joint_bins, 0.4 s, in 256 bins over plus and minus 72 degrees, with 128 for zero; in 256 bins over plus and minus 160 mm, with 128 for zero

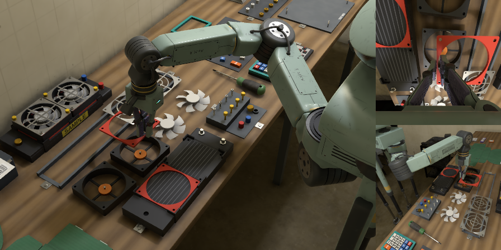R joints 43 104 -78 106 -74 97 -29, 688 97 97, 2 0 -100, 100 6 2, 7. Torso joints 574. Base. Camera 20 813 1025, 43 -59 -68, -80 -60 1

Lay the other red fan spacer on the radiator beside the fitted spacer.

147 128 139 160 135 126 143 0 128 128 128 128
